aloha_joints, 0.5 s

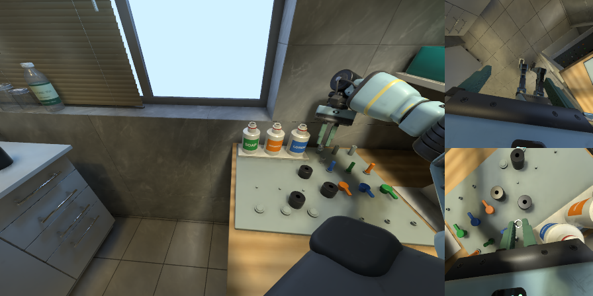R joints 133 79 -96 60 -70 115 50, 404 -612 135, -21 42 -88, 89 45 0, 16. L joints 15 136 53 112 141 -95 53, 362 236 351, 0 0 -100, 0 -100 0, 110. Torso joints 340. Base. Head -33 36. Camera 209 -47 456, 68 -44 -59, -54 -84 0
[0.267, 2.367, 0.930, 1.963, 2.460, -1.650, 0.928, 1.00, 2.329, 1.375, -1.678, 1.053, -1.215, 2.005, 0.880, 0.14, 0.340, 0.000, 0.000, 0.000, -0.574, 0.637]

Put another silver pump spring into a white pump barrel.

[0.264, 2.365, 0.931, 1.964, 2.459, -1.650, 0.928, 1.00, 2.720, 1.285, -2.209, 1.155, -1.147, 2.006, 0.566, 0.12, 0.341, 0.000, 0.000, 0.000, -0.574, 0.637]
